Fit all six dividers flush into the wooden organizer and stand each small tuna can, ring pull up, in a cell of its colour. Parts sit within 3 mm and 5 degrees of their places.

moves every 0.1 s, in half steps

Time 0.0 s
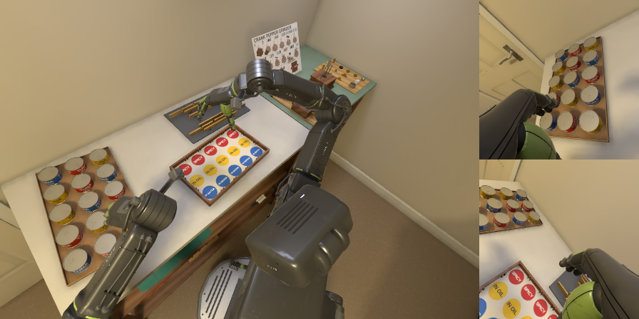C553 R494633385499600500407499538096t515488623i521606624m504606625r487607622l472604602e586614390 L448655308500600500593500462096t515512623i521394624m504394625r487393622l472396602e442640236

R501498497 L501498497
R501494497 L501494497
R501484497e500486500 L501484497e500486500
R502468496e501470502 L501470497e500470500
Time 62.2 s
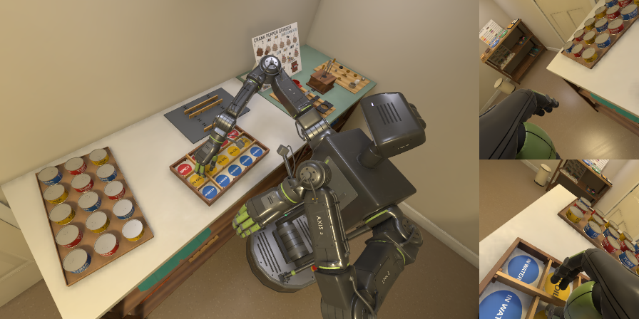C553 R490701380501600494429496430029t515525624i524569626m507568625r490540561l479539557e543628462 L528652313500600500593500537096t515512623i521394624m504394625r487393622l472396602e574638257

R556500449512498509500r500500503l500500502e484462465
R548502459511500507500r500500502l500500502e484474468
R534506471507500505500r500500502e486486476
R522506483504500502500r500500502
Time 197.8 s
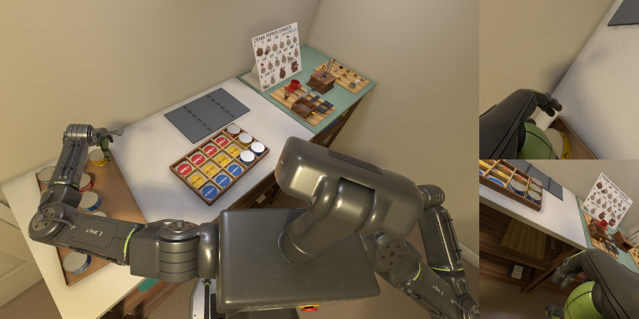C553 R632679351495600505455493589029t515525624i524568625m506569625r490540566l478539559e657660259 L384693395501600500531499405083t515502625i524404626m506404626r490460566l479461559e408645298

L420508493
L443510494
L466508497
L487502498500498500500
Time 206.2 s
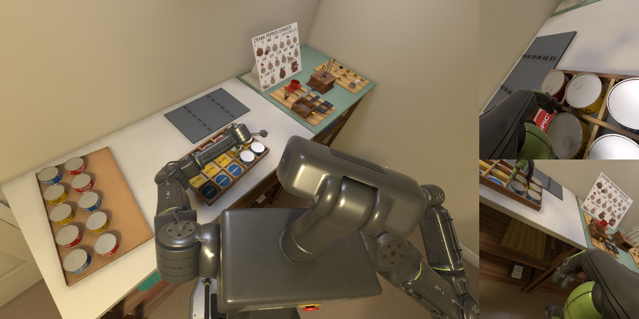C553 R632679351495600505455493589029t515525624i524568625m506569625r490540566l478539559e657659259 L515702420500600500520500402085t515502625i524405625m506399625r490459562l478461556e462666346

L484456488m500506500r500501503l501500504
L461456469500502500500r500500502
L432466447
L410484428500504500500e404500449
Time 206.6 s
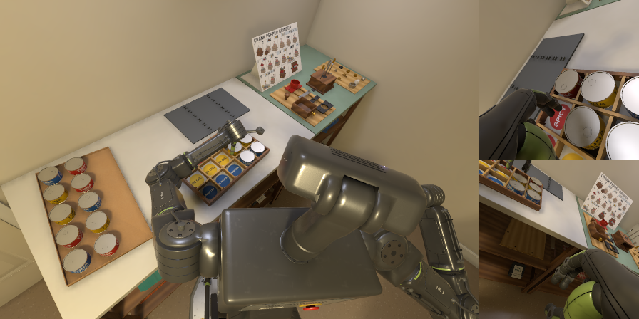C553 R632679351495600505455493589029t515525624i524568625m506569625r490540566l478539559e657659259 L508694414500600501520501402083t515502624i524405625m506405625r490460565l479461560e453665343

L397496418r500499501
L393498414498504501500
L394498413
L395498415497504499500
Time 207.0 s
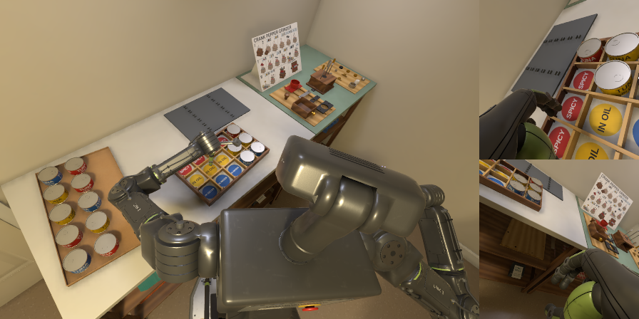C553 R632679351495600505455493589029t515525624i524568625m506569625r490540566l478539559e657659259 L486693397500600501517501401083t515502624i524405625m506405625r490460566l479461560e431664326

L394500413
L393500414500504500500e410438384
L394498416e415414376
L395498415500504500500e431390373
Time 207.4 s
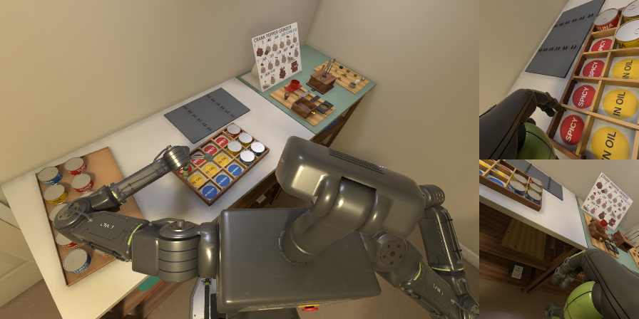C553 R632679351495600505455493589029t515525624i524568625m506569625r490540566l478539559e657660259 L463693379500600501515501401083t515502624i524405625m506405625r490460566l479461560e411652301

L395498415497504499500
L396498417497504499500
L396498417
L396498417500502500500
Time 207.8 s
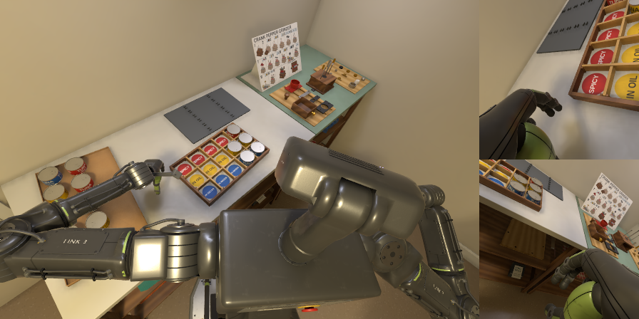C553 R632679351495600505455493589029t515525624i524568625m506569625r490540566l478539559e657660259 L441694360500600500512500401083t515502624i524405625m506405625r490459566l479461560e404619276

L396498417500504500500e535362429
L396498417500504500500
L396498417499504498500
L396498417497504499500
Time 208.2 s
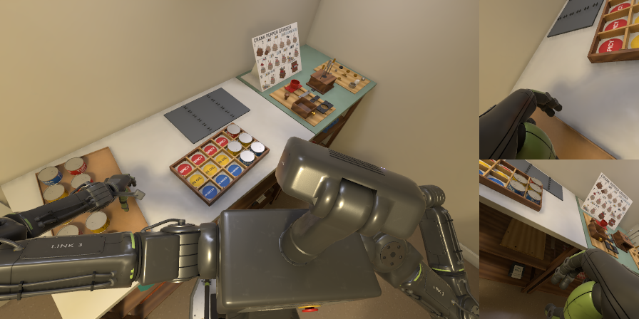C553 R632679351495600505455493589029t515525624i524568625m506569625r490540566l478539559e657660259 L419694342500600500510500400083t515502624i524405625m506405625r490459566l479461560e412594264

L403500424
L415504433500504500500
L432508447
L452510461
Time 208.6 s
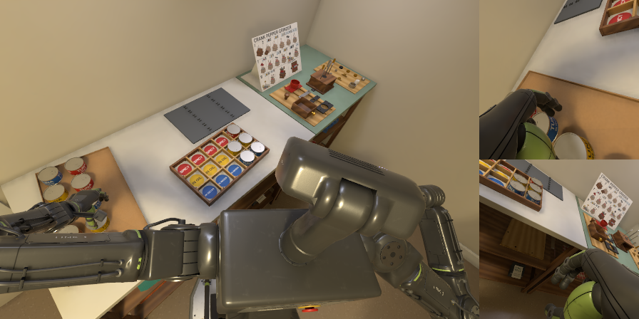C553 R632679351495600505455493589029t515525624i524568625m506569625r490540566l478539559e657660259 L400694327500600501507501400083t515502624i524405625m506405625r490459566l479461560e417585265

L471508478
L489504493
hold
hold
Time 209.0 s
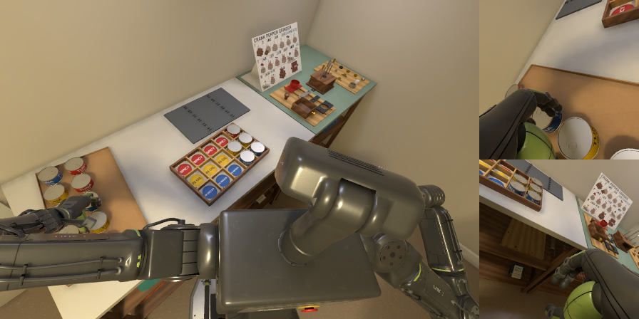C553 R632679351495600505455493589029t515525624i524568625m506569625r490540566l478539559e657660259 L396696324500600501507500400083t515502624i524405625m506405625r490460566l479461560e416585265

hold
hold
hold
L503500505
hold
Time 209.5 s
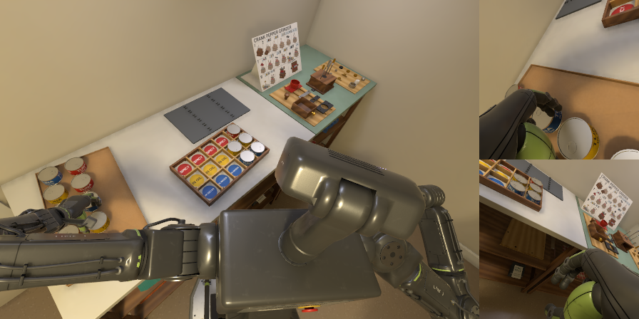C553 R632679351495600505455493589029t515525624i524568625m506569625r490540566l478539559e657660259 L396696324500600500507500400083t515502624i524405625m506405625r490460566l479461560e416585265

hold
L501502502t500499500i500502500m500502500
L500520500t500495500i500505500m500505500
L501536497i500505500m500505500
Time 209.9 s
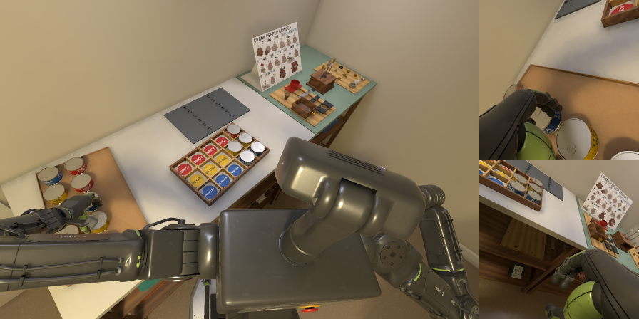C553 R632679351495600505455493589029t515525624i524568625m506569625r490540566l478539559e657660259 L397697324500600500507500400079t515500625i524407625m506407625r490459566l479461560e415587265

L502536499t500496500i500505500m500505500
L503524501t499496500i500505500m500505500
L501512502t499496500i500505500m500505500
Lt500496500i500505500m500505500
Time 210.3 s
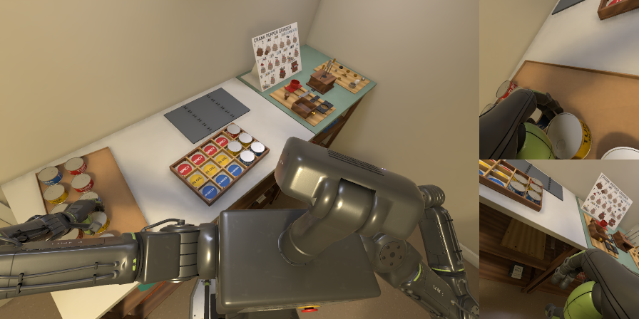C553 R632679351495600505455493589029t515525624i524568625m506569625r490540566l478539559e657660259 L397703324500600500507500400067t515495625i524413625m506413625r490459566l479461560e413593263

Lt500496500i500505500m500505500
Lt500496500i500505500m500505500
L501498502t500501500i499500500m500505500
Lt500496500i499502500m500501500
Lt501488500i499505500m500503500r500500497l500500498
Lt501481499i500508500m500506499
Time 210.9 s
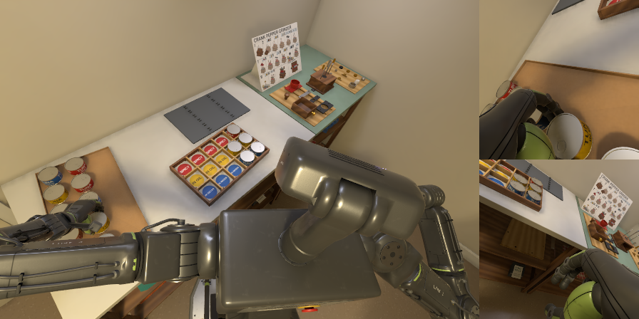C553 R632679351495600505455493589029t515525624i524568625m506569625r490540566l478539559e657660259 L397703324500600500507500400061t515493625i523416625m506417625r490459566l479461559e413593263

Lt501481499i500509500m500507499r500500497l501500497
Lt501482498i499510499m500509498r500500497
L501496502i499511499l501499497
L504484502r500500497
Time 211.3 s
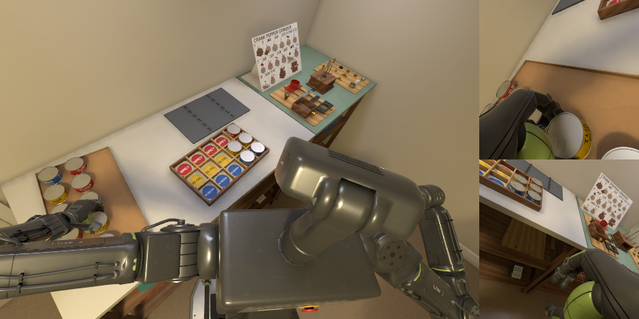C553 R632679351495600505455493589029t515525624i524568625m506569625r490540566l478539559e657660259 L397703324500600500507500400059t515492624i524417625m506418625r490460561l479460555e413593263

L508468507r500500497l500500498
L523450519l500500498
L541438534r500499497l500500498
L565440553
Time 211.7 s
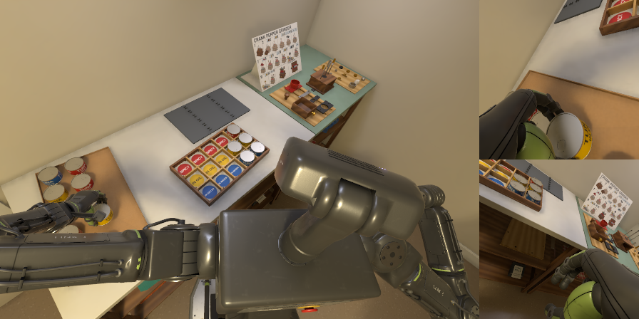C553 R632679351495600505455493589029t515525624i524568625m506569625r490540566l478539559e657660259 L403692329500600500507500400059t515492624i524417625m506418625r491459558l479460553e417584265

L585450567500498500500l500499498
L599470575r499499498
L602490580500496500500
L604498583502496499500
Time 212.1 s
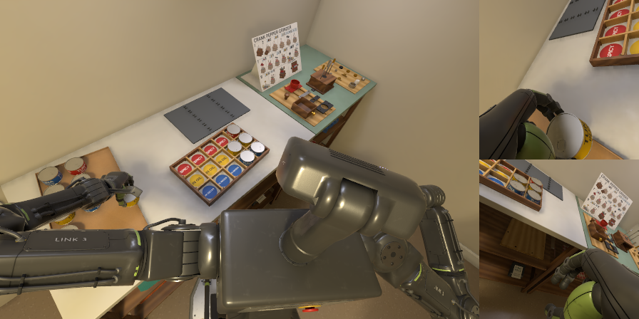C553 R632679351495600505455493589029t515525624i524568625m506569625r490540566l478539559e657660259 L424687345500600500510500400059t515492624i524417625m506418625r490458556l479459551e415587266

L601498583502496499500
L598500577
L592500571500496500500
L581498564
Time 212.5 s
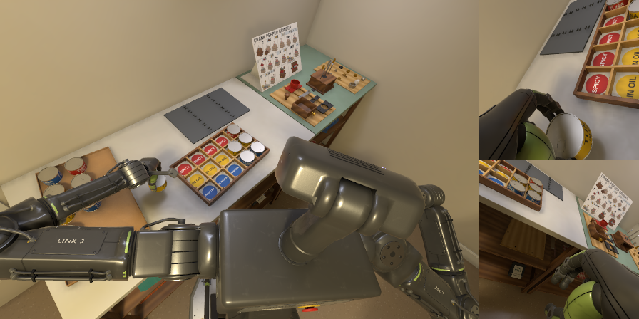C553 R632679351495600505455493589029t515525624i524568625m506569625r490540566l478539559e657660259 L445687361501600500512500401059t515492624i524417625m506418625r490458556l479459551e405613276

L570500557500496500500
L568500553500494500500e518668580
L579500561e539640604
L596498574501498502500e562620631
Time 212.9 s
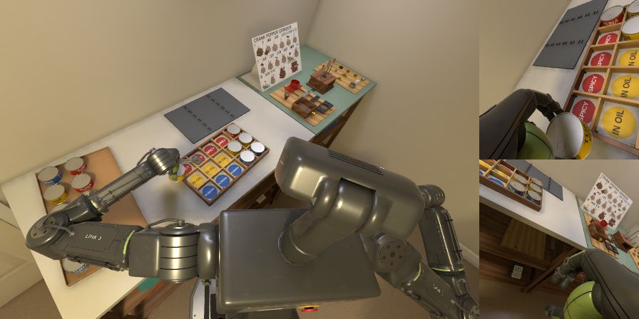C553 R632679351495600505455493589029t515525624i524568625m506569625r490540566l478539559e657660259 L461687374501600500514500401059t515492624i524417625m506418625r490458556l479459551e408648293

L604500581501496502500e582600638
L607500581500496500500e592574632
L608500579500496500500
L604500576
